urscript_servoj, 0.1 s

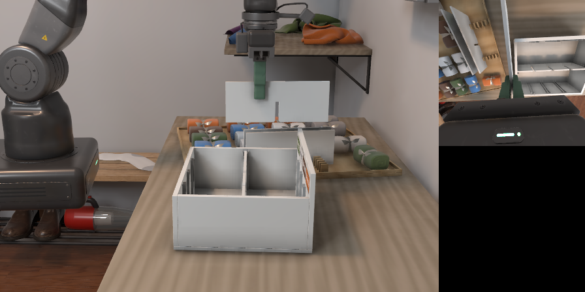R joints 11 30 85 0 65 -6, 520 -154 201, 1 0 -100, -8 -100 0, 4. Torso joints 425. Base. Camera 363 -1267 419, 7 96 -28, 100 -7 0
servoj([0.1895, 0.5283, 1.4777, 0.0046, 1.1303, -0.1072])
rq_move(245)
set_torso([0.425])
set_base([0.000, 0.000, 0.0000])

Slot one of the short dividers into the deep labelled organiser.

servoj([0.2982, 0.5095, 1.4991, 0.0053, 1.1290, -0.1987])
rq_move(254)
set_base([0.000, 0.000, -0.0001])
